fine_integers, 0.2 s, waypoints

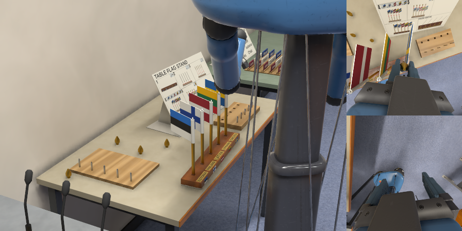R 519 -374 1033, 0 0 -100, 0 -100 0, 94. L 664 75 1087, 36 19 -92, 46 -89 0, 23. Base. Camera -1503 552 1865, 91 -11 -40, -12 -99 -1
51864,-37354,103291,31405,-3,30,9400,66360,7519,108705,-28977,-6987,-6077,2344,0,0,0

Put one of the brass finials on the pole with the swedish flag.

51848,-37309,103315,31406,-2,37,9400,66102,5929,108467,-28927,-7382,-6094,0,-14,-7,0
